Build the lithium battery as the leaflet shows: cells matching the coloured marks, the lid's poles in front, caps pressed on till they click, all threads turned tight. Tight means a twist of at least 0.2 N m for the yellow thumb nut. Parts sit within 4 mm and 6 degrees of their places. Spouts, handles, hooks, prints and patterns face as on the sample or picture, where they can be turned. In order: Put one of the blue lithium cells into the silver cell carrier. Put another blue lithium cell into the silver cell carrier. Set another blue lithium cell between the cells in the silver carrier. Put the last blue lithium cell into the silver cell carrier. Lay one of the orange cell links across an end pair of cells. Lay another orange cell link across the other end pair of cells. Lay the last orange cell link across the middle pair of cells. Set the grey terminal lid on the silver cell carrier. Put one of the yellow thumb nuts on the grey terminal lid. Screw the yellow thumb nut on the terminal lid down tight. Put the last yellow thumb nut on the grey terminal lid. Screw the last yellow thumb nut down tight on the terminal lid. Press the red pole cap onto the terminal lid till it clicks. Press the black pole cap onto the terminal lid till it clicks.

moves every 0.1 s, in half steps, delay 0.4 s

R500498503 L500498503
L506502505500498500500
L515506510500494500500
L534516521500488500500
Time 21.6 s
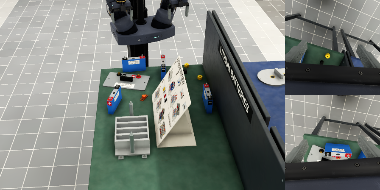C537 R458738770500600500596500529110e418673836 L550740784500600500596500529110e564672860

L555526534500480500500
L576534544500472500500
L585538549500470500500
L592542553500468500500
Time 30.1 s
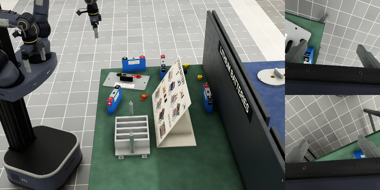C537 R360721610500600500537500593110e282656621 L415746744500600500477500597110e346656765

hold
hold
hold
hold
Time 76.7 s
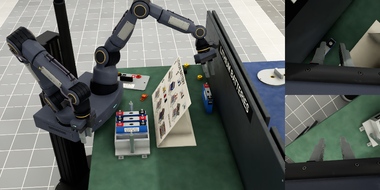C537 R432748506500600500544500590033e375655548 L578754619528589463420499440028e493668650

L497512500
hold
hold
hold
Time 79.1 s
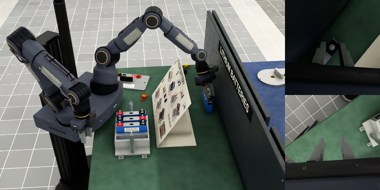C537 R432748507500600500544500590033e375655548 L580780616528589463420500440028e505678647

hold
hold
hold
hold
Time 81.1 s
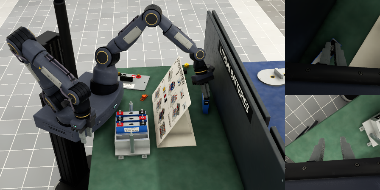C537 R432748507500600500544500590033e375655548 L575780616522588459411500454008e504677651

L482494506498512499500
L482494506498512499500
L483494504499510502500
L489496504499508502500
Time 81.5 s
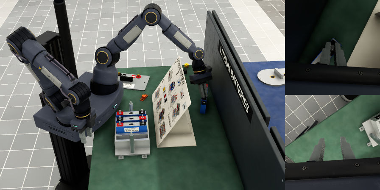C537 R432748507500600500544500590033e375655548 L572780616518589457408500462008e503676653

L492498503
hold
hold
hold
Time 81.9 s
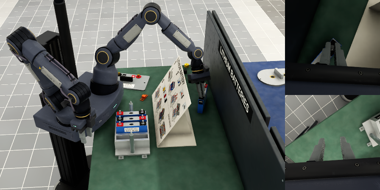C537 R432748507500600500544500590033e375655548 L569780617514589456405500470008e503676655

L497498500500500500512
hold
hold
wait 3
L499494502
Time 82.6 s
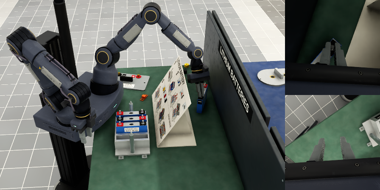C537 R432748507500600500544500590033e375655548 L568780617514588455404500471008e503676655

L499486502
L499472502500500500528
L497462503502502501500
L498464506507508501500
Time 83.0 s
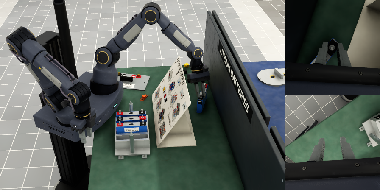C537 R432748507500600500544500590033e375655548 L568780617514588455404500471020e503676655

L497478510516514503500
L497492516527522505500
L497498521536532507500
L499500526543538505500
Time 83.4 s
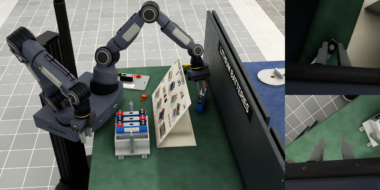C537 R432748507500600500544500590033e375655548 L568774618513589456404500472022e500673655

L504500530548540502500
L508500531549540498500
L512500532548538494500
L516502530543534492500
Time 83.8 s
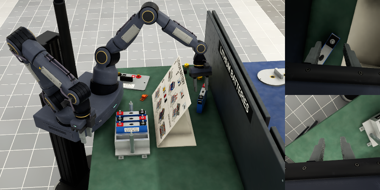C537 R432748507500600500544500590033e375655548 L568773621503597475400500491048e501674646

L516506524535528493500
L511510518524520494500
L507514511512512495500
L502512507505504497500
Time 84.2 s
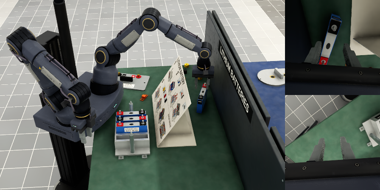C537 R432748506500600500544500590033e375655548 L570773628503599510402501520048e501677634

hold
hold
hold
L499506502
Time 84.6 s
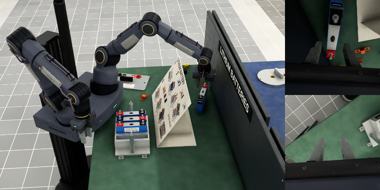C537 R432748506500600500544500590033e375655548 L573775631508597524405500532048e501679630

L499518502
L499528502
L497534503500502500500
L498536506
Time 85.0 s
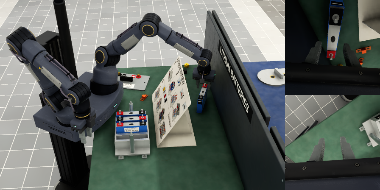C537 R432748506500600500544500590033e375655548 L573776631509597525405500532048e501680630

L500534506
L500524503
L499516504
L497508503
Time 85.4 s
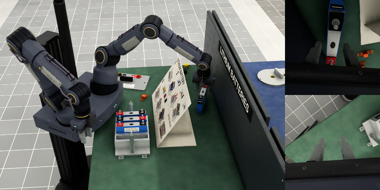C537 R432748506500600500544500590033e375655548 L573784631509597525406500533048e504683629

L499502502
hold
L499498502500500500460
L499498502500500500460
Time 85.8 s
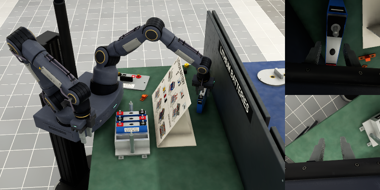C537 R432748506500600500544500590033e375655548 L573788632509597525406500533048e505685628

L499498502500500500460
L499498502500500500460
hold
hold
hold
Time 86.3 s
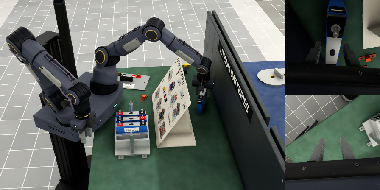C537 R432748506500600500544500590033e375655548 L573788632509597525406500533034e505685628

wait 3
L499486502
L499470502
L499436502
L500404500
L500376497
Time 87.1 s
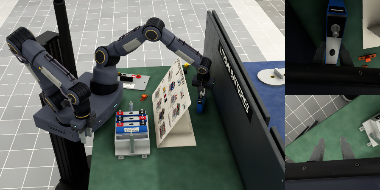C537 R432748506500600500544500590033e375655548 L573788632509597525406500533027e505685628

L498370496
L498374499
L498376499
L498376499
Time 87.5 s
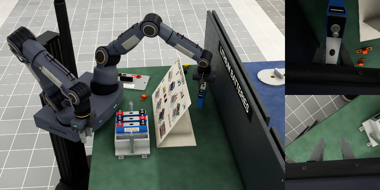C537 R432748507500600500544500590033e375655548 L573772632508597525406499533027e500677631

L498376499
L497376500
L498378499
L492378493498502499500
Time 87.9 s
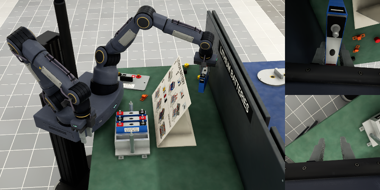C537 R432748507500600500544500590033e375655548 L573747632508597524406499533027e494671635

L484384488498506499500
L464400472500512497500
L441420455501520498500
L423454439500526500500
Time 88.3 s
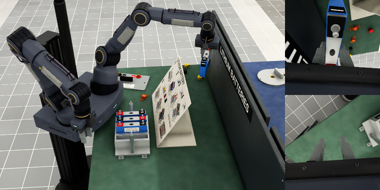C537 R432748507500600500544500590033e375655548 L573722632508597524406499534027e491668637

L415480433500528500500
L411498429500530500500
L410504430500530500500
L410506430500532500500
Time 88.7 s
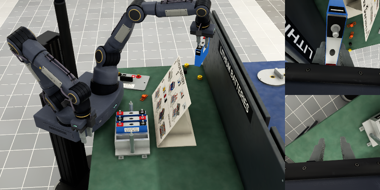C537 R432748507500600500544500590033e375655548 L562707623512597523411500546027e482662638

L408504429500532500500
L411502432500530500500
L408504429500532500500
L411504432500530500500
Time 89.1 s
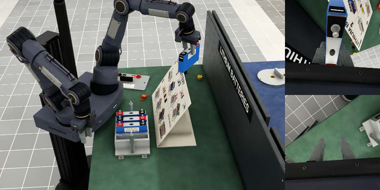C537 R432748507500600500544500590033e375655548 L543710608517597520424500565027e469656642

L410504430500530500500
L410504430500530500500
L410504430500532500500
L410504433500530500500
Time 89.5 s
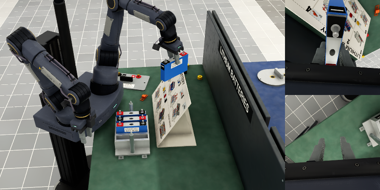C537 R432748506500600500544500590033e375655548 L525713593521597515441500581027e462653644

L410504433500530500500
L413504433500530500500
L411508432500532500500
L416518436500528500500
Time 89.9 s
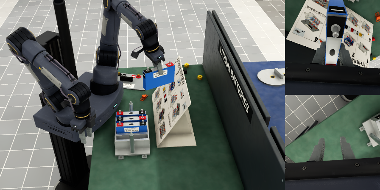C537 R432748506500600500544500590033e375655548 L505716577524597510462500592027e457653642

L419534441500528500500
L437558454500522500500
L454580468500516500500
L475596484500508500500
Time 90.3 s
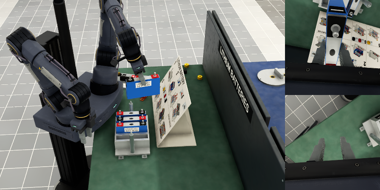C537 R432748506500600500544500590033e375655548 L487721562525597505484500599027e453653635

L490598497
L499598504
L500598506
L502582504
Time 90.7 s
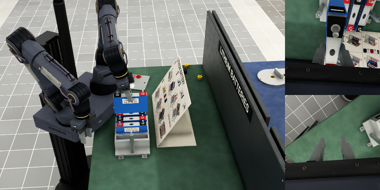C537 R432748506500600500544500590033e375655548 L476739553525597501496500600027e451656626

L500564506
L500540506
L500520506
L500502503
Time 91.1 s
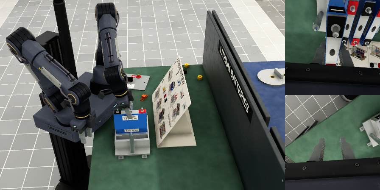C537 R432748506500600500544500590033e375655548 L476761553525597501497500600027e450660616

hold
hold
hold
L497490503
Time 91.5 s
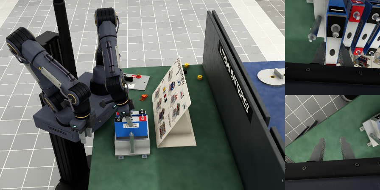C537 R432748506500600500544500590033e375655548 L476769553525597501496500600027e451662612

L499490504
L498492506
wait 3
L499498502498502499500
L499506502
L499514504
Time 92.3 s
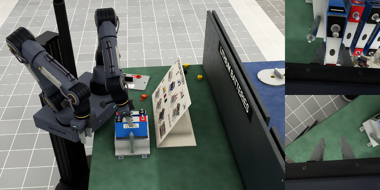C537 R432748506500600500544500590033e375655548 L476769554525597501496500600027e451662612

L499518504
L497528503
L497536503
L497534503
L497524503
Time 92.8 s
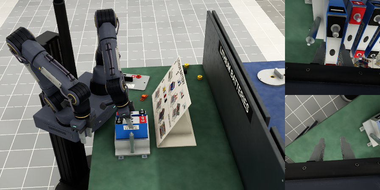C537 R432748506500600500544500590033e375655548 L476773554526597501497500600027e450664610

L497512503
L497504503
L499496502
hold
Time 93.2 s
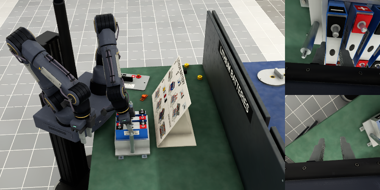C537 R432748506500600500544500590033e375655548 L476783554526597501497500600028e450667604

hold
hold
L500500503500500500510
L500500503500500500506
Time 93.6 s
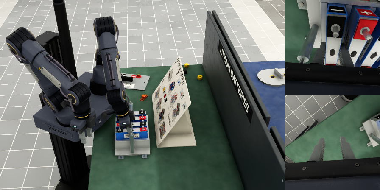C537 R432748506500600500544500590033e375655548 L476785554526597501497500600027e450669603

hold
hold
L498498506
L498490506
L499476504
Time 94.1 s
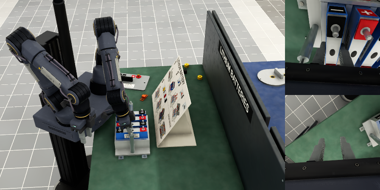C537 R432748506500600500544500590033e375655548 L476785553526597501497500600036e450669602

L499454502
L499432504
L507426516499498504500
L518432534501496508500
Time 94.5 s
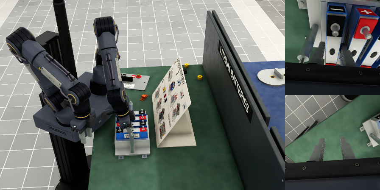C537 R432748506500600500544500590033e375655548 L476784554526597501497500600033e450667604

L534450556501494514500
L544468572500494518500
L549478579497492521500
L547480580497492521500
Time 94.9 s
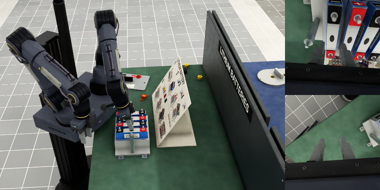C537 R432748506500600500544500590033e375655548 L477770556524597501496500600033e453661615

L541484569498494517500
L530488554500494513500
L520490535499496510500
L512494523
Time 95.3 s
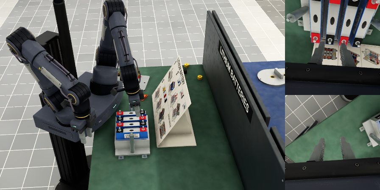C537 R432748506500600500544500590033e375655548 L487764570510600500491500600033e464656631

L505496512
L500498506500498500500
hold
L499498502500500500500
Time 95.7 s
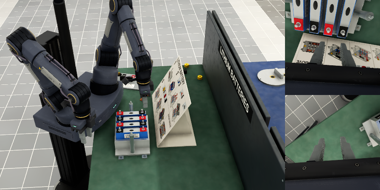C537 R432748506500600500544500590033e375655548 L493761581500600500487500599033e468656639

B499501500
B495505500
B488512500
B485515500
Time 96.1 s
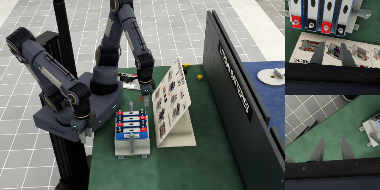C537 R432748506500600500544500590033e375655548 L494761581500600500487500599033e468656639

B490510500
hold
hold
hold
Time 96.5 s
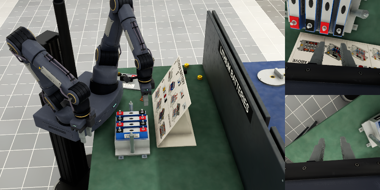C537 R431748510500600500544500590033e373655554 L492761585500600500487500599033e466656645

hold
hold
hold
hold
